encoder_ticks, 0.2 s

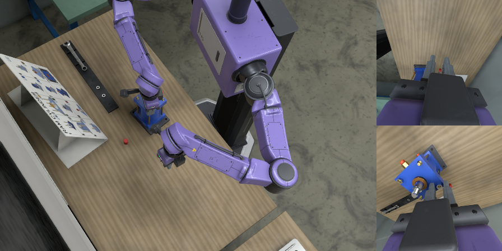R joints 93 9 82 100 -58 -98 -52, 383 69 176, 0 0 -100, 11 99 0, 22. L joints 71 80 119 125 -44 -124 -172, 402 320 261, 0 0 -100, 98 17 0, 22. Torso joints 825. Base. Camera 667 755 1688, -24 -34 -91, -91 40 9
3107,2151,2977,3191,1385,930,1452,22,2854,2963,3401,3472,1551,634,86,22,825,0,0,2048

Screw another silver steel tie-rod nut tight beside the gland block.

3047,2158,3030,3193,1366,860,1069,22,2855,2963,3401,3472,1554,631,88,22,824,0,0,2048
